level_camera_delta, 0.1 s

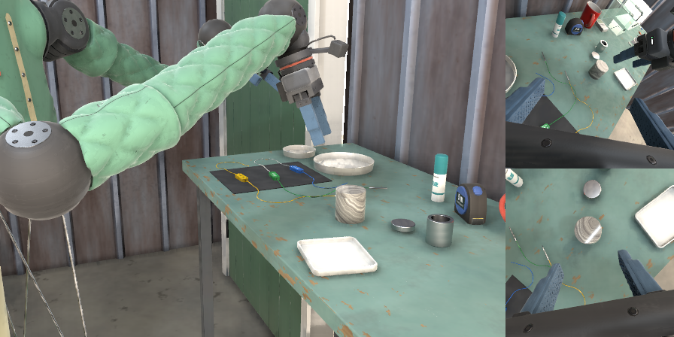R 124 211 952, 35 93 -10, -27 0 -96, 71. L 38 154 1183, 60 47 -65, -56 -32 -76, 110. Camera 372, 0 28 96, 100 0 0

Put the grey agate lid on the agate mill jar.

done
